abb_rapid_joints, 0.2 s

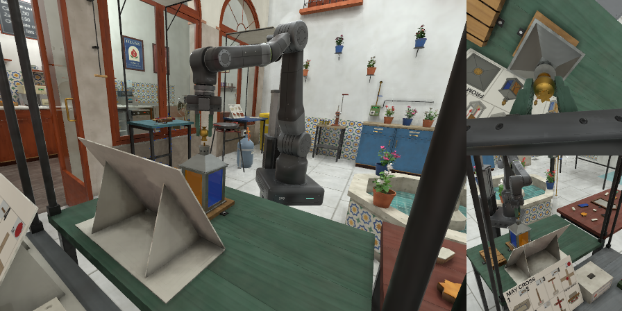R joints 54 22 80 0 78 -53, 278 -406 1073, 0 0 -100, 2 100 0, 29. Torso joints 422. Camera 997 -379 1192, -96 10 -26, 9 99 4
MoveAbsJ [53.6,21.8,80.3,-0.2,77.9,-52.6], vmax, fine, tool0;
g_MoveTo 28.5;
Set_torso [422.0];

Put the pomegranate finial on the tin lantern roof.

MoveAbsJ [53.6,22.0,80.6,-0.1,77.3,-52.6], vmax, fine, tool0;
g_MoveTo 0.0;
